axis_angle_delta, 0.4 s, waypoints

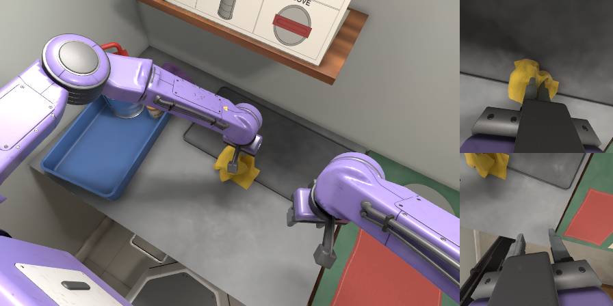R 423 -158 246, 0 1 -100, 50 -86 0, 50. L 570 67 75, 20 2 -98, 10 -100 0, 6. Base. Camera 219 -79 798, 40 22 -89, 55 -84 4

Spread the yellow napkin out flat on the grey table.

left gripper: 0.4
base: 0.0 0.0 0.0
